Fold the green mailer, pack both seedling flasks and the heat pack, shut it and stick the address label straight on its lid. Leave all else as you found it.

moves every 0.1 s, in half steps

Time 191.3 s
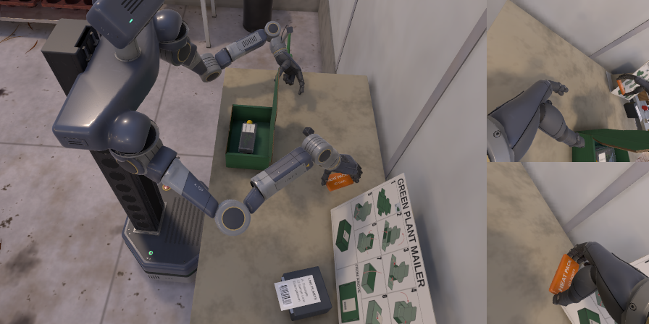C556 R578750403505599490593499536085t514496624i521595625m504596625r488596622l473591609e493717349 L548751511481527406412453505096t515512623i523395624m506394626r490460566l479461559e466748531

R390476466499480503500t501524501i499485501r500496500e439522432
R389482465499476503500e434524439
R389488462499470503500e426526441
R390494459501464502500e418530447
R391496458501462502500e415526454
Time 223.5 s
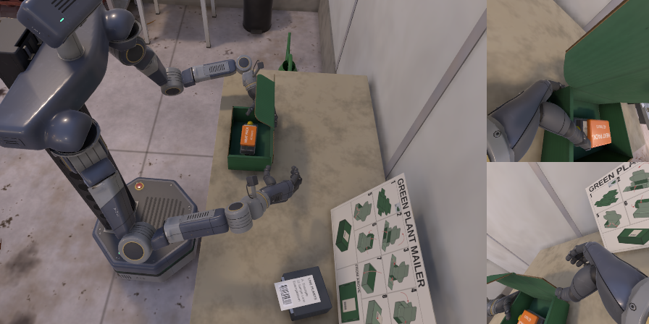C556 R535735400508534594600500492063t514508625i521586625m504586625r488587622l473588610e428743343 L520766477482527405412453503096t525518620i524394624m506393626r490459566l479461559e430755518

R562518502 Lt489490503
hold
Lm499503500
Lt489489503
hold
hold
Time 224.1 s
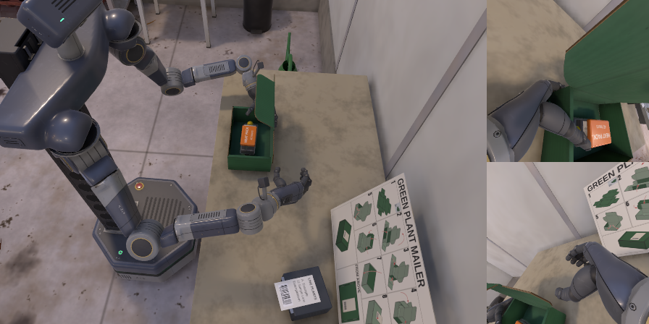C556 R540736400508534594600500491063t515508625i521586625m504586625r488587622l472588609e434740344 L520766477482527405412453503096t525518620i524394624m506394625r490459566l479461559e430755517

R501502502
R502502503
Lt489489503m500503500
hold
hold
R502502525500498500500 L497522499
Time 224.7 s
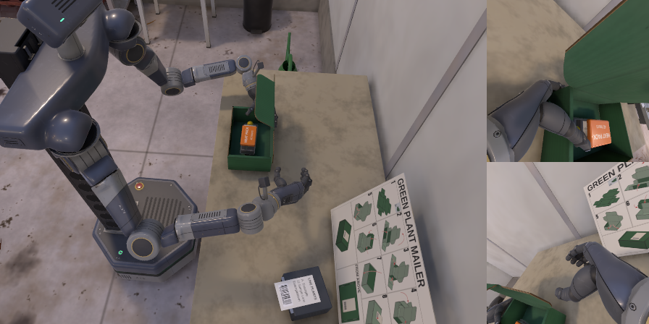C556 R540736400508534594600500491063t515508625i521586625m504586625r488587622l472588609e435740344 L520766477482527405412453503096t525519620i524394624m506394625r490459566l479461559e430755517

R508504548500496500500 L497530499
R511506558 L497530499
R507506553500498500500 Lt486488504
R483506531500498500500 Lt485487504m498502501
R455504509e462520487 Lt485486505
